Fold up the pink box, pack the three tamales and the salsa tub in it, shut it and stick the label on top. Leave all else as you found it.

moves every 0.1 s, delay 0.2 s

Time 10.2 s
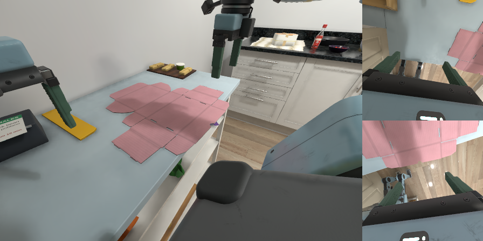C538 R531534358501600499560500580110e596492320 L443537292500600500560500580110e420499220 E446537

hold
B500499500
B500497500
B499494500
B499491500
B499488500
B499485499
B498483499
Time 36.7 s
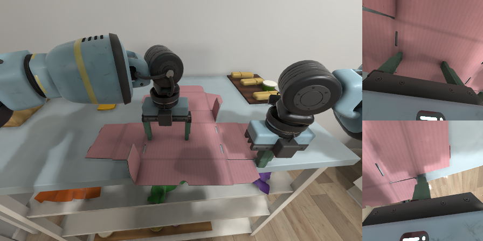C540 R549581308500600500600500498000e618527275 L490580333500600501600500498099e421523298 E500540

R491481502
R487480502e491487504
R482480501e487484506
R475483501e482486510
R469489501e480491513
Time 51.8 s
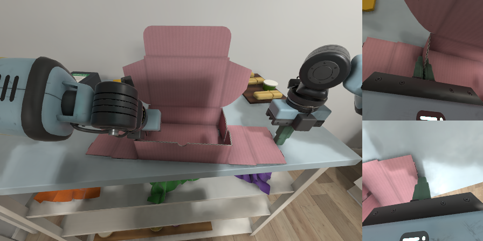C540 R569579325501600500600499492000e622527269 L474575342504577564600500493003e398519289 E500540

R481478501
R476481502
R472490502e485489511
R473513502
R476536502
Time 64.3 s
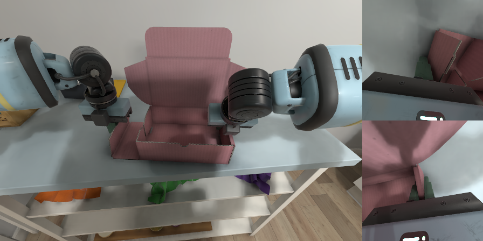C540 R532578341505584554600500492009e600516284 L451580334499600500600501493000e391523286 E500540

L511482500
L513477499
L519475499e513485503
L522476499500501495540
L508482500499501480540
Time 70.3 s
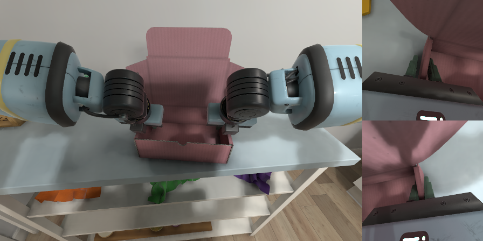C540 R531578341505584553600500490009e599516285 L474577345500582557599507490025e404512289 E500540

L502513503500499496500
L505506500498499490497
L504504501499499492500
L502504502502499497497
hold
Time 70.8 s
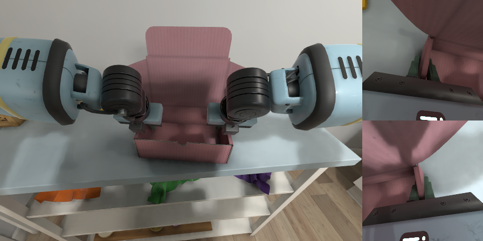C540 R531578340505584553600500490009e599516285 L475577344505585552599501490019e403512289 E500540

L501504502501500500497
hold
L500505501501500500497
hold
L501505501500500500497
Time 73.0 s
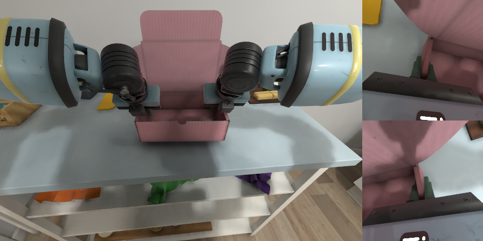C540 R529571354500584554600499500009e595515287 L472570353501584554600500500009e404510288 E500540

hold
B500499501
B501496504
B503492509
B505488514
R500500500 B507483519
B509479524
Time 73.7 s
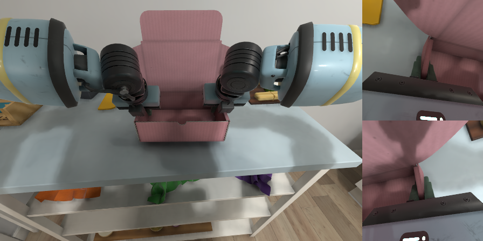C540 R529571354501584554600499500009e595515287 L472570353501584554600499499009e404510288 E500540

B510475528
B511472532
B512469535
B513467537
B514465539
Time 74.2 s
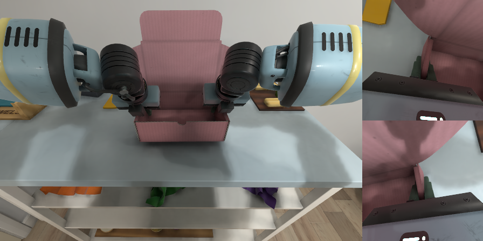C540 R529571354501584554600499500009e595515287 L472570353501584554600499499009e404510288 E500540

B515464541
B516463542
B515464542
B515464542
B515465540
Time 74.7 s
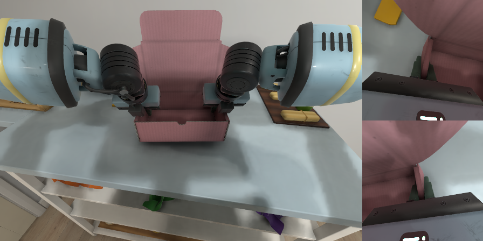C540 R529571354501584554600499500009e595515287 L472570353501584554600500499009e404510288 E500540

B514466539
B513468536
B512471533
B510474530
B509477527
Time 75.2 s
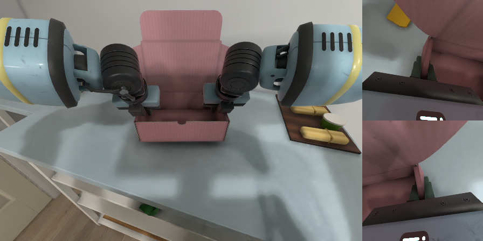C540 R529571354501584554600499500009e595515286 L472570353501584554600500499009e404510288 E500540

B508481522
B506485517
B504489512
B502493507
hold
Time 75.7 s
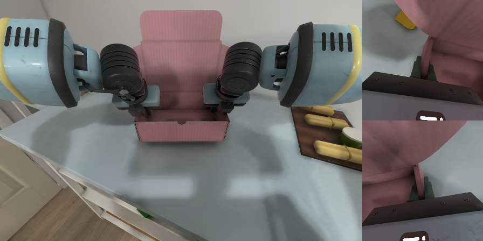C540 R529571354501584554600499500009e595515286 L472570353501584554600500499009e404510288 E500540

hold
hold
hold
hold
R500509500500500500495 L500509500500500500495
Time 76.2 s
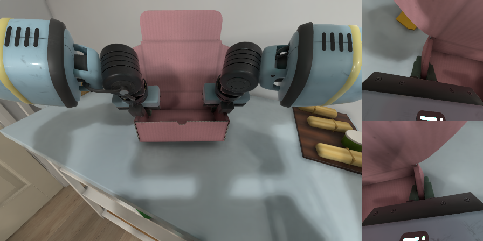C540 R529571354501584554600499500009e595515287 L472570353501584554600500499009e404510288 E500540

R500517500 L500518500
R500517500 L500517500
R500511500500500500521 L501510500500500500521
hold
R500502500 L500502499
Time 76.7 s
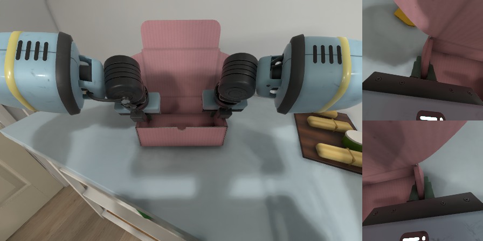C540 R529577354501584554600499500009e595518287 L472576353501584554600500499009e404513289 E500540

hold
hold
hold
R501478488 L500480491
R502455476500500500535e510474486 L499458482
R505444470e513469481 L499446478e490478485
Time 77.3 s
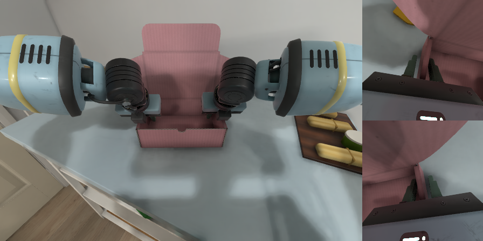C540 R529578354501584554600499500030e595519288 L472576353501584554600499499030e404513290 E500540

R512450472499498500500e517476480 L496450478499500500500e489488488
R530467483497492498500e532495478 L488463484493500500500e487501493
R549484493496485496500e544515476 L479474490486500500500e488505496
R560495499495482495500 L474484493482500501500
R561498502495482495500 L472487494481500501500
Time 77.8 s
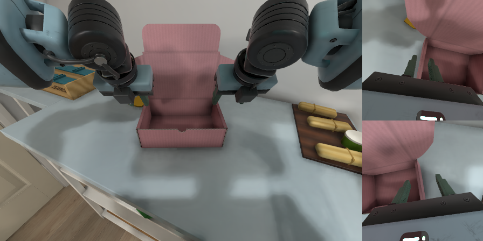C540 R535554342499585553600498505065e605508278 L469553343501586551600499499030e398506284 E500540

R560500505495482495500 L470489494480500500500
R559502508495482494500 L470490494480500500500
R559505511495482494500e518510482 L471490495481500500500
R559507513495482495500 L474490495482499500500e503497500
R558507515495482495500 L484494497489499501500e505494500
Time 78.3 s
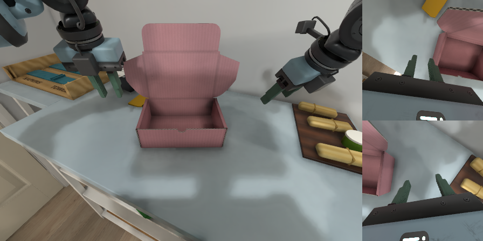C540 R567552342490590543592492538065e625519264 L454545339501599517600500499030e395507282 E500540

R558508517495481494500 L494498499496500501500
R557509517496481494500
R556509517496482494500
R551508515496484495500
R543507513496486496500
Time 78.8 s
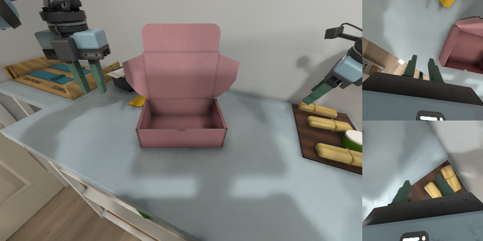C540 R599557350485594530572490568065e628523261 L446543338500600500600500499030e396506282 E500540

R531505510497489496500
R521503507499492497500
R514502505500495498500
R510502503499497498500
R505501502
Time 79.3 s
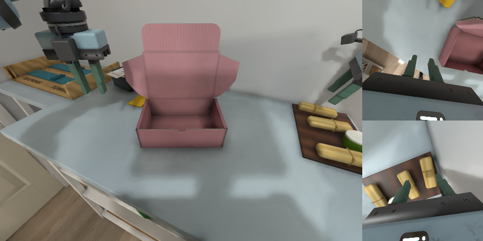C540 R620560356485597520554491584065e621524270 L446543338500600500600500499030e396506282 E500540

L500500500
hold
hold
R499516505500501500500e499503501
R498531509
R498534509500501500500
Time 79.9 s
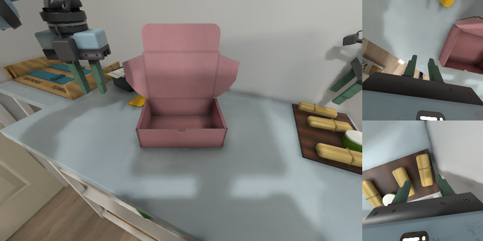C540 R623560356486597519551491585065e619524272 L446543338500600500600500499030e396506282 E500540

R497529507
R497523504
R498516503500500500497
R499508502500500500496
hold
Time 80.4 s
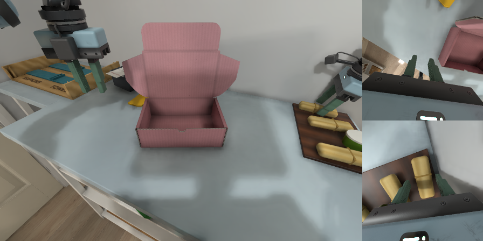C540 R622575360486597519552491585065e619530273 L446542337500600500600500499030e396506282 E500540

R499500500501500500497
hold
R500500500500500500497
hold
R500500500500500500497
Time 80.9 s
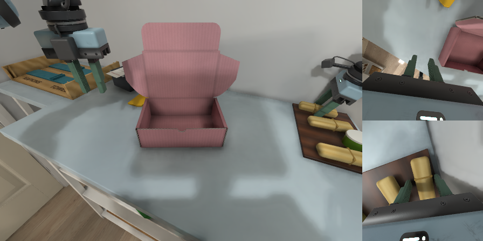C540 R622577360486597520552490585058e619531273 L446542337500600500600500499030e396506282 E500540

hold
R500500500500500500497
hold
R500500500500500500497
hold
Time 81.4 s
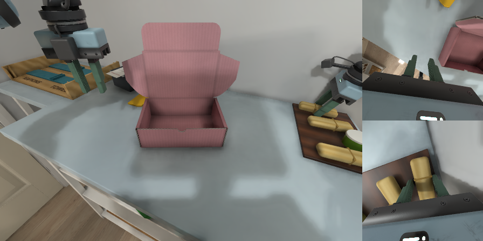C540 R622577360486597520552490585049e619531273 L446542337500600500600500499030e396506282 E500540

R500500500500500500497
hold
R500500500500500500497
hold
hold
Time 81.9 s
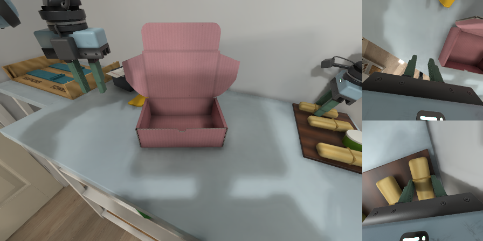C540 R622577360486597520552490585043e619531274 L446542337500600500600500499030e396506282 E500540

R500496500
R500473500
R497450499500501500500e491477502
R482447493500504500500e498475496
R467459486499507501500e506480489
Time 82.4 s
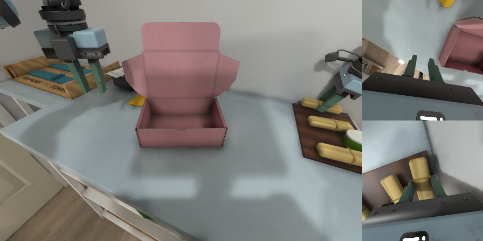C540 R622570360486597520552490585041e618529274 L446542337500600500600500499030e396506282 E500540

R456477482499511501500e512488484
R450491480499513501500e512494486
R445496478499514502500e509496489
R442496477499515502500e503494495
R440497478499515502500e498492499
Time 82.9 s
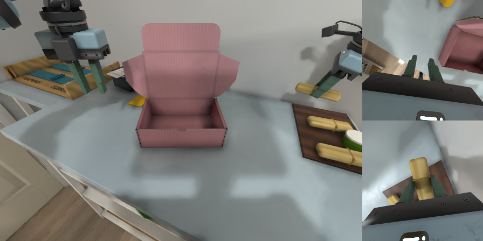C540 R600555353489597521567492574041e621520268 L446543338500600500600500499030e396506282 E500540

R439497479499515502500e492491505
R439497482499515502500e486489510
R438498485499515502500e479486515
R437499489498515502500
R436500492498515502500
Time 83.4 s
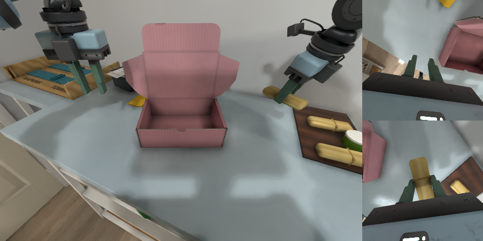C540 R568553342493597523585494552041e619516269 L446543338500600500600500499030e396506282 E500540

R436501495499515502500e461487523
R437501498499515502500e456485521
R437500500499515502500
R437501500499515502500
R440502500499514501500
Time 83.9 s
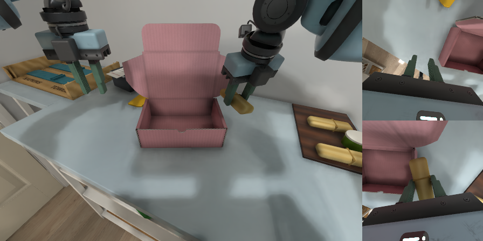C540 R533553340497598522597498526041e600508281 L446543338500600500600500499030e396506282 E500540

R446501500500513501500e450494511
R459500500500510501500e461495506
R473500500500506501500e474498503
R483501500500504501500
R488500500500503501500
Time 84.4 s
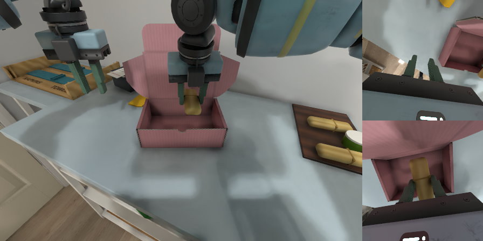C540 R506554340500598521600499503041e573505289 L446543338500600500600500499030e396506282 E500540

R493499500
R497500500
hold
hold
R501519505
R501539509
